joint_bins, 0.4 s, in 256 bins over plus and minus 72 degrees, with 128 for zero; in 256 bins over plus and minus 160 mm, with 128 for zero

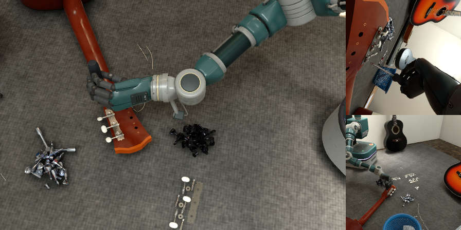R joints 16 51 -29 75 140 43 -154, 591 -571 149, 24 -94 -24, 97 23 8, 18, tips 4 28 123, 21 61 125, 3 63 126, -13 64 123, -28 60 109. Torso joints 9. Camera 823 -86 1004, -34 -33 -88, -80 60 8

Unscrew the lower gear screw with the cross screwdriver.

161 99 129 89 129 171 111 9 128 128 128 128 128 128 128 128 128 128 128 128 128 128 128 128
